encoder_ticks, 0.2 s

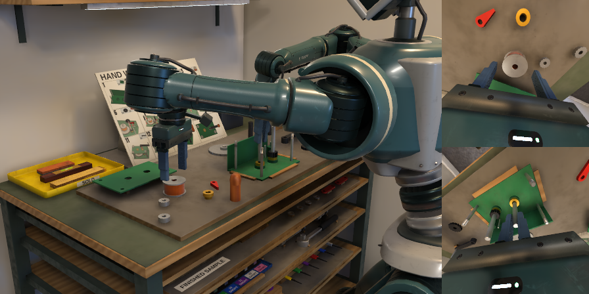R joints 100 28 -99 112 -92 85 -81, 415 -74 105, 14 -5 -99, 26 96 -1, 11. L joints 100 41 -107 97 -83 79 -111, 483 193 73, 0 1 -100, -25 97 1, 74. Torso joints 344. Base. Camera -303 941 490, 61 -72 -32, -76 -65 0
3185,2367,926,3325,1002,3016,1129,11,3191,2514,826,3147,1098,2948,780,74,344,0,0,2048

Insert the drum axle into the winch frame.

3182,2366,923,3325,997,3013,1130,0,3191,2514,826,3148,1098,2948,780,74,344,0,0,2048
